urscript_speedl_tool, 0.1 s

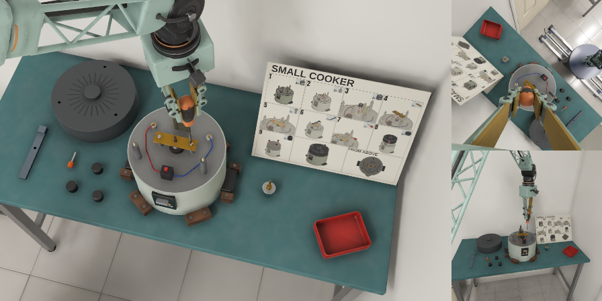R -84 1019 601, 1 100 -2, -92 0 -39, 31. Base. Camera 2141, 0 90 44, 100 0 0

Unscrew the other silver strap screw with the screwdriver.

speedl(in_tool([0.000, 0.004, 0.032, 0.01, 0.00, -0.09]), a=5)
rq_move(255)
set_base([0.000, 0.000, 0.00])
